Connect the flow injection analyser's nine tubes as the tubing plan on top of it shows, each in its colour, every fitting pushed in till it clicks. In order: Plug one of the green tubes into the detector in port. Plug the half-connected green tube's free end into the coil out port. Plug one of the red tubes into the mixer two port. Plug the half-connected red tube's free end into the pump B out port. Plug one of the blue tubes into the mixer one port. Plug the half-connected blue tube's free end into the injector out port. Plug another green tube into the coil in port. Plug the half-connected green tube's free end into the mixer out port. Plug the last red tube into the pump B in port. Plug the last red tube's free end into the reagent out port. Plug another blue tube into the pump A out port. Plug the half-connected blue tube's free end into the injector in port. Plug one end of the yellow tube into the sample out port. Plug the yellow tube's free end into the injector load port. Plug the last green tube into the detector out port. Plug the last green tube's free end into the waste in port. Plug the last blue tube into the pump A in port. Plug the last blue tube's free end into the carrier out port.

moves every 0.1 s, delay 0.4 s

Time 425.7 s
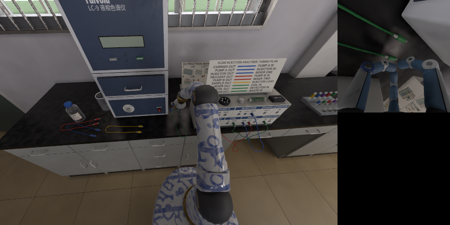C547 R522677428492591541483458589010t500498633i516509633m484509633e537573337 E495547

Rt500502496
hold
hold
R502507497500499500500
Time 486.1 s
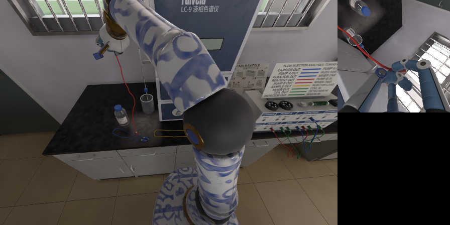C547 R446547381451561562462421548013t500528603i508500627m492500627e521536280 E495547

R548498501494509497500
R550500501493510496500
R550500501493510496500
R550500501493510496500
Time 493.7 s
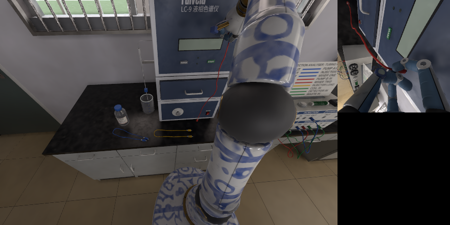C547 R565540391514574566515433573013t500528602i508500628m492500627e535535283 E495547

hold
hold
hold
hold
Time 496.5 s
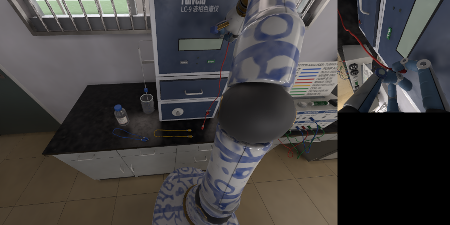C547 R565540391514574566515433573013t500528603i508500628m492500627e535535283 E495547

hold
hold
hold
hold
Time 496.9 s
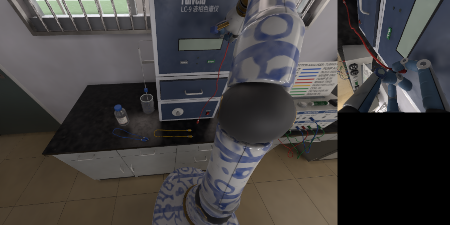C547 R565540391514574566515433573013t500528602i508500628m492500627e535535283 E495547

hold
hold
hold
hold
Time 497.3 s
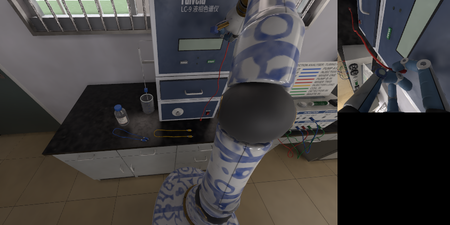C547 R565540391514574566515433573013t500528603i508500628m492500627e535535283 E495547

hold
hold
hold
hold
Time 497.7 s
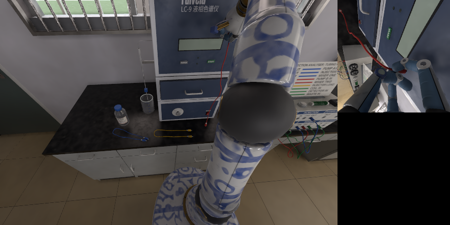C547 R565540391514574566515433573013t500528602i508500628m492500627e535535283 E495547

hold
hold
hold
hold
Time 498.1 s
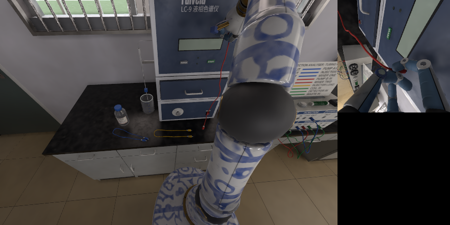C547 R565540391514574566515433573013t500528603i508500628m492500627e535535283 E495547

hold
hold
hold
hold
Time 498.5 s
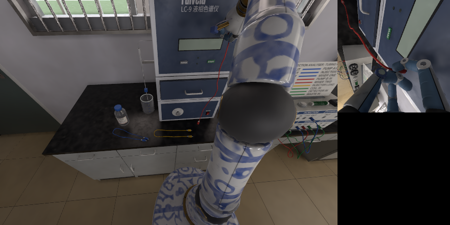C547 R565540391514574566515433573013t500528603i508500628m492500627e535535283 E495547

hold
hold
hold
hold
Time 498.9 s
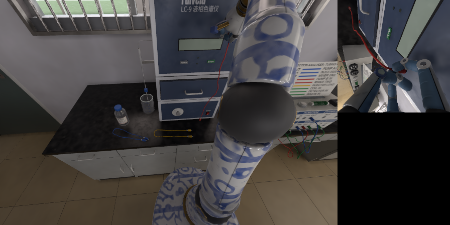C547 R565540391514574566515433573013t500528603i508500628m492500627e535535283 E495547

hold
hold
hold
hold
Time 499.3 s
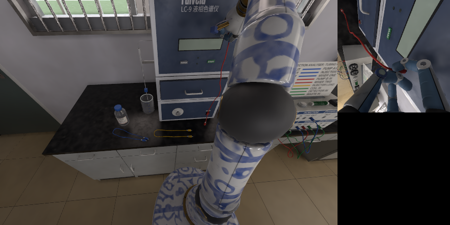C547 R565540391514574566515433573013t500528603i508500628m492500627e535535283 E495547

hold
hold
hold
hold
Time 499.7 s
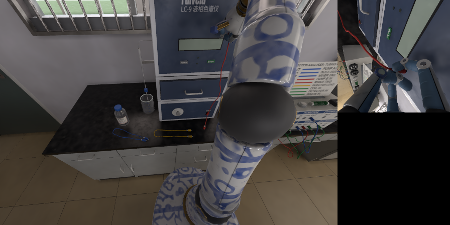C547 R565540391514574566515433573013t500528602i508500628m492500627e535535283 E495547

hold
hold
hold
hold
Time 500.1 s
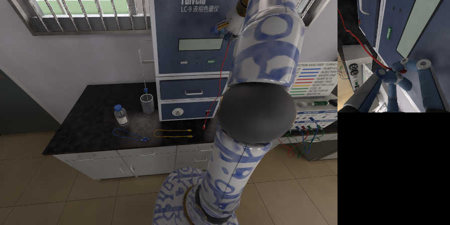C547 R565540391514574566515433573013t500528603i508500628m492500627e535535283 E495547

hold
hold
hold
hold
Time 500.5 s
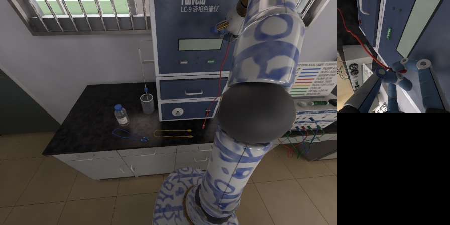C547 R565540391514574566515433573013t500528603i508500628m492500627e535535283 E495547

hold
hold
hold
hold
